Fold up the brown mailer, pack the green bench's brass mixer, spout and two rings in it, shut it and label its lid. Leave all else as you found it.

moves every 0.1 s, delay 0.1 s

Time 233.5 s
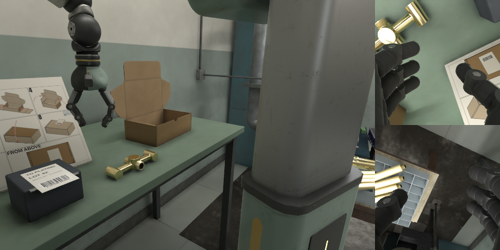C516 R641548470500600500400500506069t500456645i523543647m500542646r477543646e667433419 L437545403500600500407500464041t500531645i523472647m500471647r477472647e400441347

B500473578
B500472581
B500472581
B500471582
B501471585
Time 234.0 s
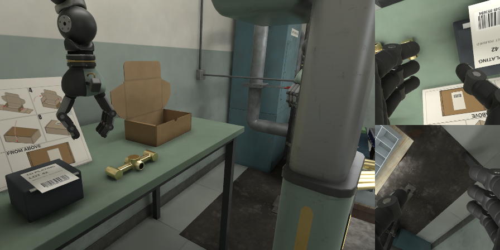C516 R620548505500600500403500476069t500456645i523543647m500542646r477543646e659433465 L445545380500600500422500438041t500531645i523472647m500471647r477472647e427441315

B501470586
B500471583
B500471583
B500472582
B500472580
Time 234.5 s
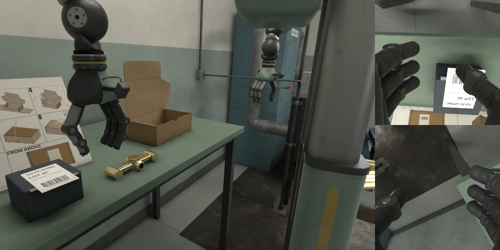C516 R582548535500600500417500444069t500456645i523543647m500542646r477543646e636433507 L461545357500600500448500415041t500531645i523472647m500471647r477472647e463441292

B500473578
B500474574
B500476570
B500476568
B500478564
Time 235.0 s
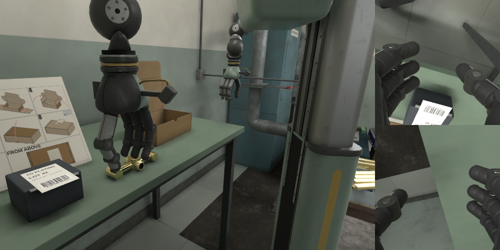C516 R549548548500600499434500425069t500456645i523543647m500542646r477543646e605433537 L478545345500600500471500404041t500531645i523472647m500471647r477472647e500441282

B499479559
B499481556
B500483550
B500485545
B500486540
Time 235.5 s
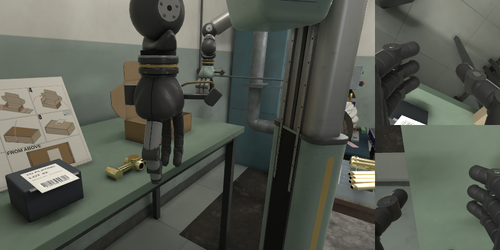C516 R520548552500600499452500412069t500456645i523543647m500542646r477543646e579433552 L494545339500600500492500400041t500531645i523472647m500471647r477472647e528441281

B499488534
B499490527
B499493521
B500495515
B500497509
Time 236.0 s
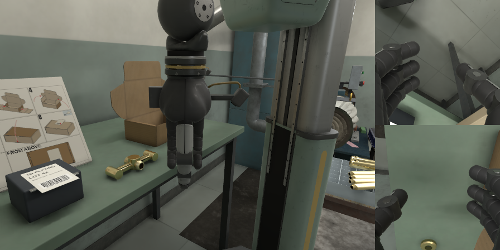C516 R506548551500600499462500408069t500456645i523543647m500542646r477543646e565433558 L503545337500600500503500400041t500531645i523472647m500471647r477472647e541441283

hold
hold
hold
hold
hold
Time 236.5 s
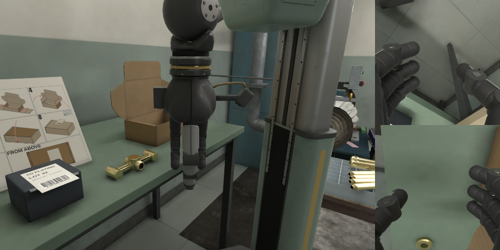C516 R504548551500600500463500407069t500456645i523543647m500542646r477543646e564433558 L503545336500600500504500400041t500531645i523472647m500471647r477472647e541441283

R491506520500501500500
R481512540500502500500e478508510
R475515546500502500500e471512511 Le500500500
R472515544e467512511
R467515537501502500500
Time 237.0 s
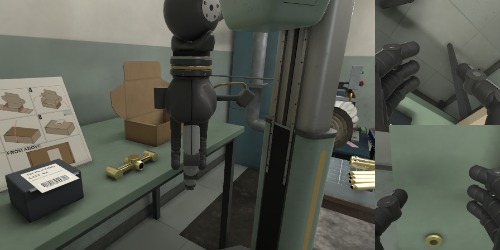C516 R495553567500600499460499408069t500456645i523543647m500542646r477543646e552437562 L503545336500600500504500400041t500531645i523472647m500471647r477472647e542441283

R462515531501502500500
R459516527500502500500
R458516524
R457516523501501501500
R458515521501501501500e436498496
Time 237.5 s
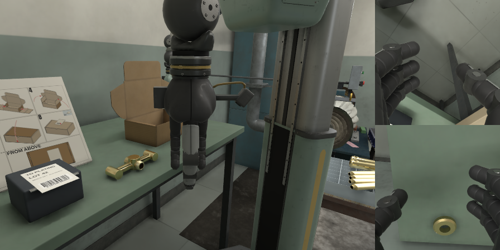C516 R472562582500600499458499409069t500456645i523543647m500542646r477543646e523442565 L503545336500600500504500400041t500531645i523472647m500471647r477472647e542441283

R458514519e430495490
R460514517501500500500
R459514516
R461513515e451525477
R477509508
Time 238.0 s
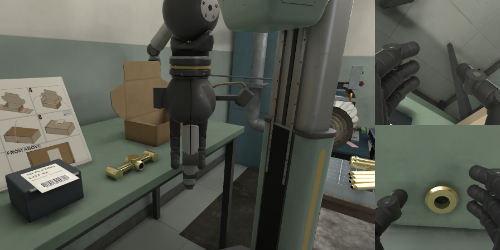C516 R448571592501600500457500410069t500456645i523543647m500542646r477543646e489446554 L503545336500600500504500400041t500531645i523472647m500471647r477472647e542441283

hold
R500499500
hold
hold
hold
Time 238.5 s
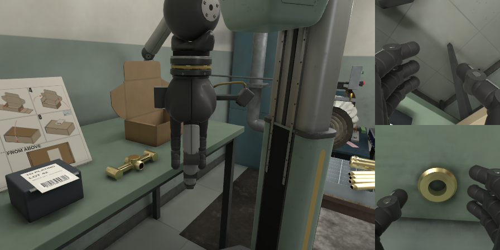C516 R444573593500600500457500410069t500456645i523543647m500542646r477543646e487448553 L504545336500600500504500400041t500531645i523472647m500471647r477472647e542441283

hold
R501499499
hold
hold
R501498499
hold
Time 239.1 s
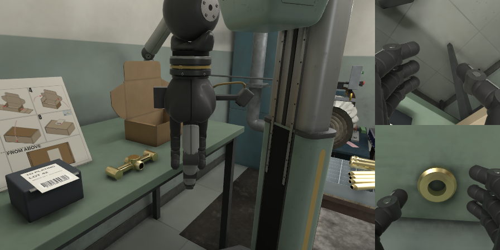C516 R444573593500600500457500410069t500456645i523543647m500542646r477543646e487448553 L503545336500600500504500400041t500531645i523472647m500471647r477472647e542441283

R499503500
R496512502
R495517502
R496516501e493523489
R498513501e497522491
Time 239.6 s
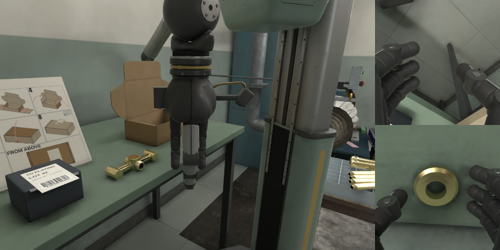C516 R441579594500600500457500410069t500456645i523543647m500542646r477543646e483456549 L503545336500600500504500400041t500531645i523472647m500471647r477472647e542441283

R502510501
R502506500500500501500
R501504499
hold
hold
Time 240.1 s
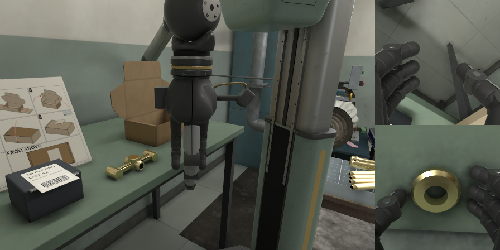C516 R442582594499600499457499410069t500456645i523543646m500542646r477543646e483461547 L504545336500600500504500400041t500531645i523472647m500471647r477472647e542441283

R502501498t500502500i500498500m500498500r500498500
R503500498500500500500t500505500i500495500m500495500r500495500
Ri500495500r500495500
R503501498t500505500i500495500m500495500r500495500
Rt500505500i500495500m500495500r500495500
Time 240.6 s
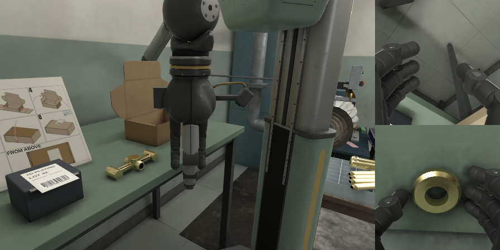C516 R442582594499600499457499410063t500458645i523539646m500538646r477539646e484459548 L503545336500600500504500400041t500531645i523472647m500471647r477472647e542441283

Rt500505500i500495500m500495500r500495500
Rt500505500i500495500m500495500r500495500
Rt500505500i500495500m500495500r500495500
Rt500505500i500495500r500495500
Rt500505500i500495500m500499500r500495500
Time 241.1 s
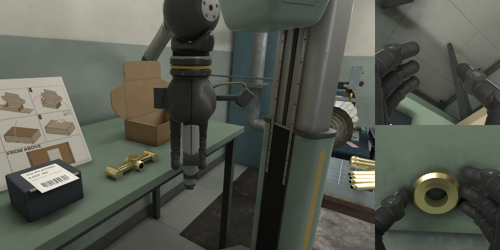C516 R442582594499600499457499410055t500461645i523534646m500534646r477533646e484459548 L503545336500600500504500400041t500531645i523472647m500471647r477472647e542441283

Rt500500501i500495500m500501500r500496500
Rr500495500
Ri500495500
Ri500496500r500496500
Rt500500499i500496500r500496500
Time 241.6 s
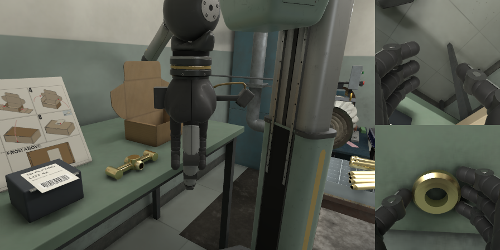C516 R442582594500600500457500410056t500461645i523527646m500534646r477528646e484459548 L503545336500600500504500400041t500531645i523472647m500471647r477472647e542441283

Ri500496500r500501500
Ri500496500r500501500
Ri500496500
Ri500496500
Ri500496500
Ri500496500
Ri500496500
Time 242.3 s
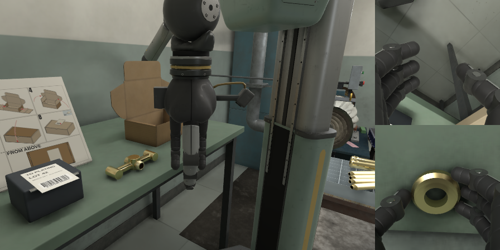C516 R442582593499600499457499410057t500460644i523523646m500534646r477528646e484459548 L503545336500600500504500400041t500531645i523472647m500471647r477472647e542441283

hold
Ri500496500
hold
Ri500501500
Rt500504500i500499500m500498500r500499500
R502503500t500508500i500497500m500497500r500497500
R501505500t500510499i500496499m500496500r500495499
R501507499t500509499i500495499
R501508499i500493499m500496500r500495499
R501506499t500509499i500495499
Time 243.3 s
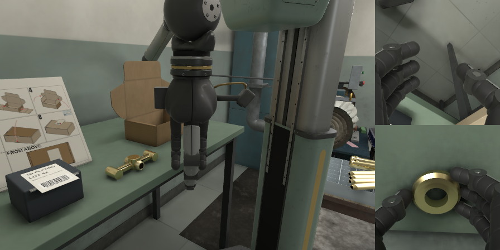C516 R442582594499600499457499410054t500462644i523523646m500534646r477527646e484461547 L504545336500600500504501400041t500531645i523472647m500471647r477472647e542441283

R501503499
R501500499
R501496499
R501492499
R501489499
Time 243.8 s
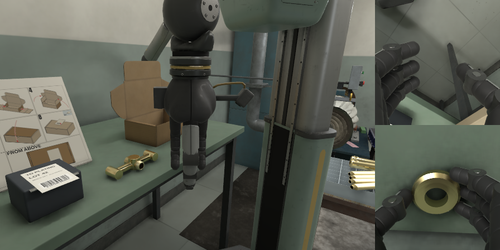C516 R442581594500600499457499410053t500462644i523522646m500533646r477527646e484458549 L503545336500600500504500400041t500531645i523472647m500471647r477472647e542441283

R502491499
R502495499
hold
hold
R511488496
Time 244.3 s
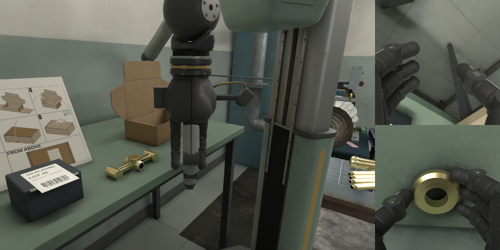C516 R442579594499600499457499410053t500463644i523522646m500533647r477527646e485456550 L503545336500600500504500400041t500531645i523472647m500471647r477472647e542441283

R523477491
R534474488
R540477485
R545480484
R547483482
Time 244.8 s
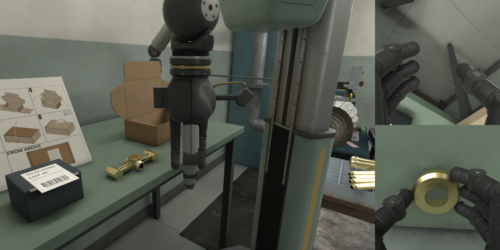C516 R458568589499600500457499410053t500463644i523522646m500533647r477527646e505438562 L504545336500600500504500400041t500531645i523472647m500471647r477472647e542441283

R548485479e546478509
R547486476e544481505
R546487472e541481502
R544488470e537481499
R540489467e533482497
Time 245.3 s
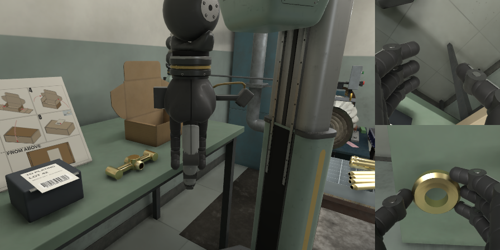C516 R484561577499600500457499410053t500463644i523522646m500533647r477527646e529426565 L503545336500600500504500400041t500531645i523472647m500471647r477472647e542441283

R534490464e528485496
R526490458e521487497
R518492454e514492497
R511494451e507498498
R506494448e501500500
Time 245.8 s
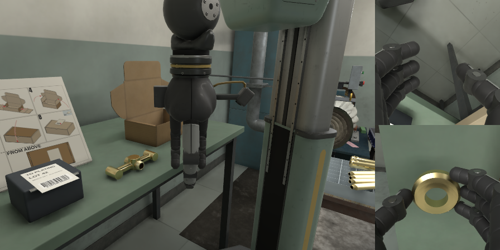C516 R499556556499600500457499410053t500463644i523522646m500533647r477527646e540421563 L503545336500600500504500400041t500531645i523472647m500471647r477472647e542441283

R500494448e492504502
R495496450499501500500e483510503
R488498453e476515504
R484499455499501500500e469518504
R480500456500502500500e461522503
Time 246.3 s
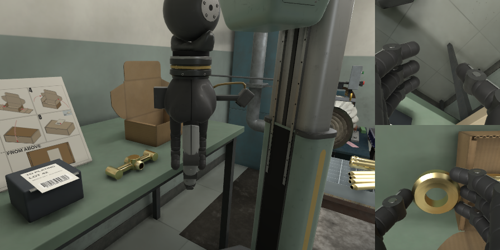C516 R496554528499600499456499410053t500463644i523522646m500533647r477527646e530426565 L503545336500600500504500400041t500531645i523472647m500471647r477472647e541441283

R477500456500502500500
R476500456500502500500
R477501457500502500500
R477500457500503500500
R477500456
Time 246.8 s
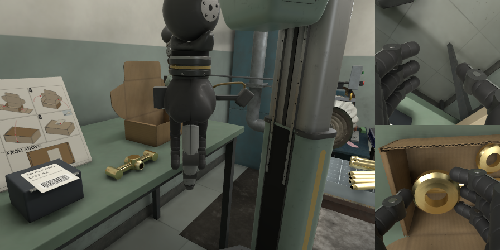C516 R484555504500600499452499412053t500463644i523522646m500533647r477527646e501439560 L503545336500600500504500400041t500531645i523472647m500471647r477472647e541440283

R477500457500502500500
R478500460500502500500
R487500475
hold
Ri500495499m500495499
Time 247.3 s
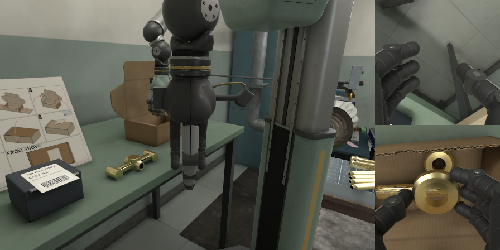C516 R475555485500600499450499414053t500463644i523522646m500533647r477527646e482446550 L503545336500600500504500400041t500531645i523472647m500471647r477472647e541440283

R502499501
R501502500
R500514499
R500526499
R501532499
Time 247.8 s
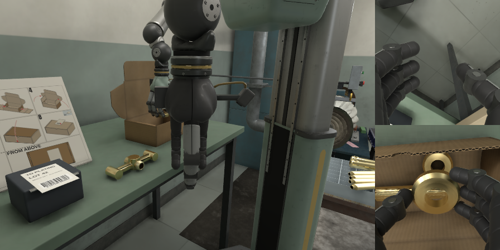C516 R475560485500600499450499414053t500462644i523522646m500533646r477527646e480449548 L503545336500600500504500400041t500531645i523472647m500471647r477472647e542440283

R502532499
R502528500
R501523500
R501516500
R501511500
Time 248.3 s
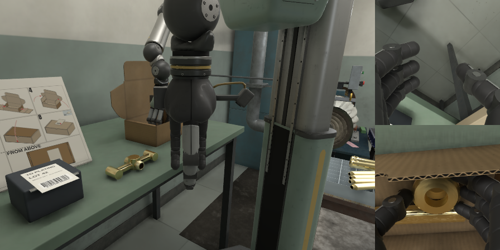C516 R475575484500600499450499414053t500462644i523522646m500533646r477527646e477456544 L503545336500600500504500400041t500531645i523472647m500471647r477472647e542440283

R501506500
hold
hold
R501501500
R501502500
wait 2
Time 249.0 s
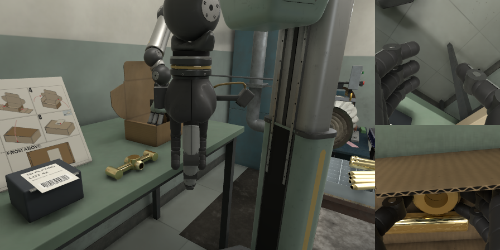C516 R475578484500600499450499414054t500461645i523522646m500533646r477528646e477457544 L503545336500600500504500400041t500531645i523472647m500471647r477472647e541440283

Rt500507500i500497500m500497500r500497500
R501500500t500502500i500499500m500499500r500499500
R501500501t500499500i500501500m500501500r500501500
R501499501
Rt500499500i500501500m500501500r500501500
R501498501t500499500i500501500m500501500r500501500
Rt500497500i500503500m500503500r500503500
R502497501t500493500i500509500m500507500r500509500
R501488500i500514500m500507500r500512500
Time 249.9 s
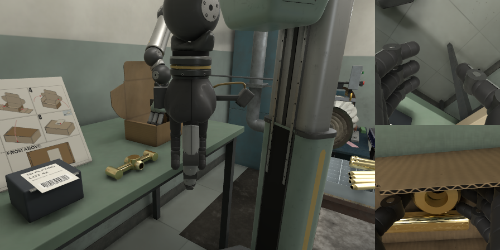C516 R475577485500600499450499414061t500458645i523526647m500537646r477531646e478456544 L503545336500600500504500400041t500531645i523472647m500471647r477472647e542440283

R501478500t500496500i500515500
R501468500t500499500
R501461500t500501500
R501457500t500502500
R501458500
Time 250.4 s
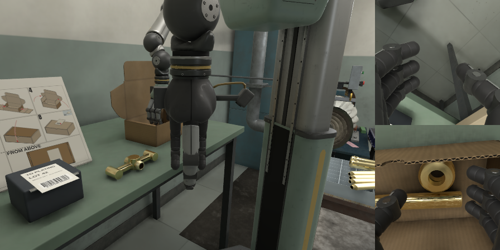C516 R475559485499600499450499414068t500455645i523541647m500541646r477541646e482448550 L503545336500600500504500400041t500531645i523472647m500471647r477472647e542440283

R501474500
hold
hold
R500500500
R500500496500497500500t500499500i500502500m500502500r500502500
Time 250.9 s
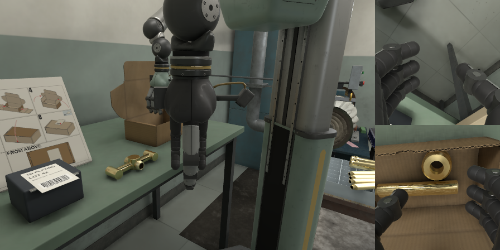C516 R475553485500600499450499414067t500456645i523541647m500541646r477541646e483446551 L503545336500600500504500400041t500531645i523472647m500471647r477472647e541440283

R496500475500484500500t500495500i500506500m500505500r500506500e470508479
R492501452500470500500t500493500i500508500m500508500r500508500e447514457
R488501441501463500500e440516443
R489501439501462500500e447515438
R490502442500463500500e458512440
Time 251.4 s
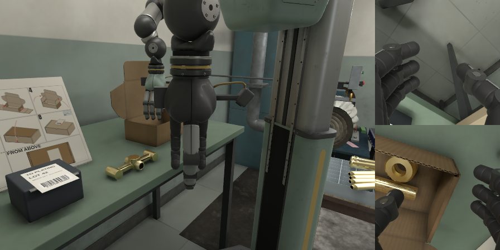C516 R471553461500600500500500400081t500450645i523549647m500549646r477548646e460452528 L503545336500600500504500400041t500531645i523472647m500471647r477472647e542441283

R491504444500464500500e465509440
R490507448500466501500t500499500
R488511451500469501500
R487515454500471500500
R487518457500472500500
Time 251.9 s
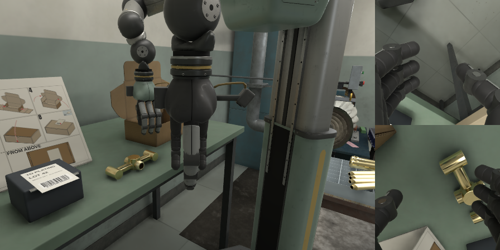C516 R466559432500600501559501419082t500449645i523549647m500549646r477549646e448458496 L504545336500600500504500400041t500531645i523472647m500471647r477472647e542441283

R487520459499473500500
R488519463499476500500e497507460
R493512477499485500500e498502474
R498502493499495501500
hold
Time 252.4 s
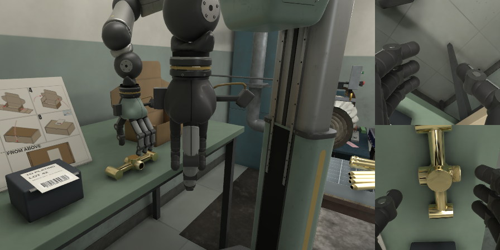C516 R461566416500600500583500444082t500449645i523549647m500549646r477549646e447461480 L503545336500600501504501400041t500531645i523472647m500471647r477472647e542441283

hold
hold
hold
R501500501
R501501502
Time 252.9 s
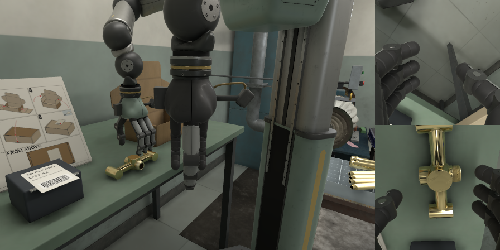C516 R461566416500600500583500444082t500449645i523549647m500549646r477549646e447461480 L503545336500600500504500400041t500531645i523472647m500471647r477472647e542441283

hold
hold
hold
R502516500499501498500
R503531499498502497500
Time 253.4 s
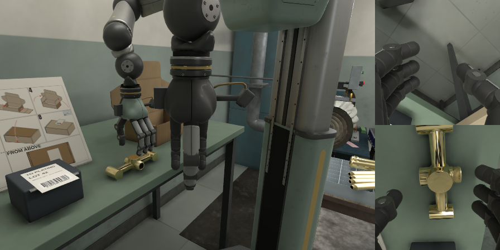C516 R461569416501600499582499443082t500449645i523549647m500549646r477549646e447462480 L504545336500600500504500400041t500531645i523472647m500471647r477472647e542441283

R503530500
R502521500
R501516501
R501514501
R501508501
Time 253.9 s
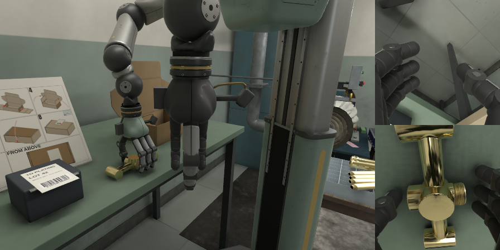C516 R462581416502600499582497442082t500449645i523549647m500549646r477549646e450470479 L503545336500600500504500400041t500531645i523472647m500471647r477472647e542441283

R501504501
hold
R500503501499500498500
Rt500500501
hold
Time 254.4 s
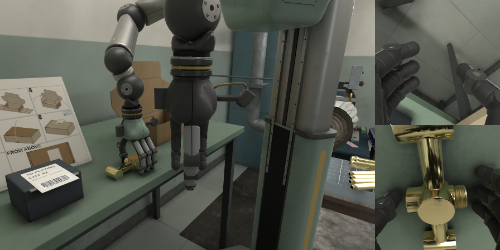C516 R462582416501600499581498442083t500449644i523549646m500549646r477549646e450470478 L504545336500600500504500400041t500531645i523472647m500471647r477472647e542441283

Rt500503501i500498500m500498500r500497500
R500502501t500506500i500495500m500494500r500494500
R500501501i500495500
Ri500495500m500495500r500494500
Ri500495500m500495500r500495500
R502500500i500495500m500495500r500495500
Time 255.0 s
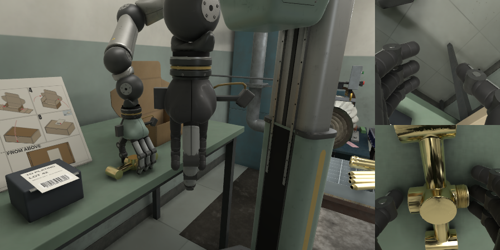C516 R461582416502600499581498442075t500451644i523544646m500543646r477542646e450470479 L503545336500600500504500400041t500531645i523472647m500471647r477472647e542441283

Rt500505500i500495500m500495500r500495500
Rt500506500i500495500m500495500r500495500
Ri500495500m500495500r500495500
Rt500506500i500495500m500495500r500495500
Rt500507501i500495500m500501500r500495500
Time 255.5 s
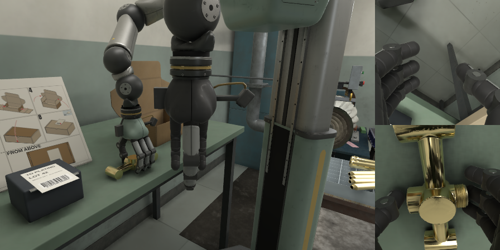C516 R462581416502600499582497442066t500453644i523536647m500537647r477535646e450470479 L503545336500600500504500400041t500531645i523472647m500471647r477472647e542441283

Ri500495500r500495500
Ri500495500r500496500
Rt500506500i500495500r500496500
Ri500495500r500496500
Ri500495500r500496500
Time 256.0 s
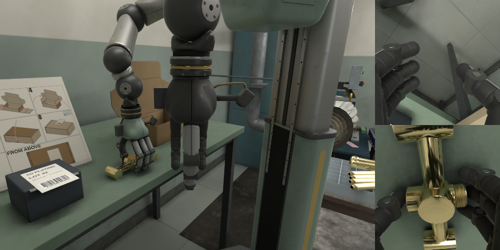C516 R461581416502600499582498442065t500456645i523530647m500539646r477529646e450470479 L503545336500600500504500400041t500531645i523472647m500471647r477472647e542441283

Rt500505500i500495500r500496500
Rt500505500i500495500r500496500
Rt500505500i500495500r500496500
Rt500505500i500495500r500496500
Rt500505500i500495500r500496500
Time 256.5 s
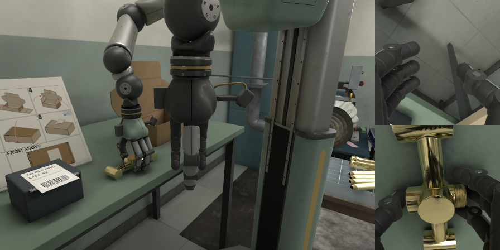C516 R461581416502600499582498442063t500458645i523522647m500539646r477523646e450470479 L503545336500600500504500400041t500531645i523472647m500471647r477472647e542441283

Rt500506500i500495500r500496500
Ri500495500r500496500
Ri500495500r500496500
Ri500495500r500496500
Rt500505500i500495500r500496500
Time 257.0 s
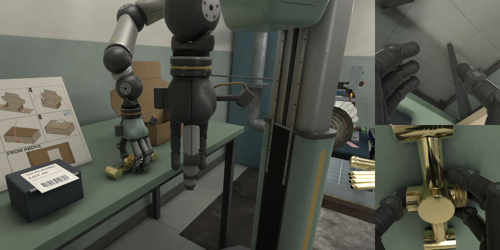C516 R461581416502600499582498442062t500459645i523515647m500539646r477518646e450470479 L503545336500600500504500400041t500531645i523472647m500471647r477472647e542441283

Ri500495500r500496500
Rt500501500i500500499r500496500
Rr500496500
Rt500506500i500496499m500497500r500499499
Rt500517497i500491497m500492499r500494497
